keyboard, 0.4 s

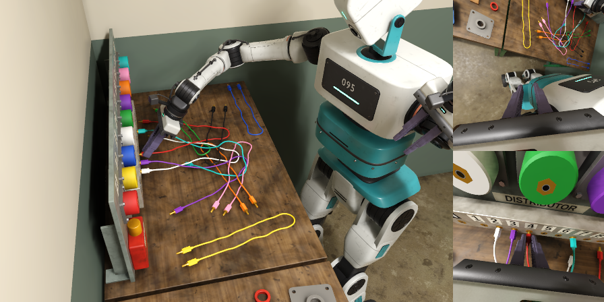R -263 884 1025, -56 82 -12, -21 0 98, 14. L 420 614 742, -23 91 34, -48 -41 77, 28. Base. Camera 953, 0 65 76, 100 0 0

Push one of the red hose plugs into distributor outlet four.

R> d3 f1 w1 z15
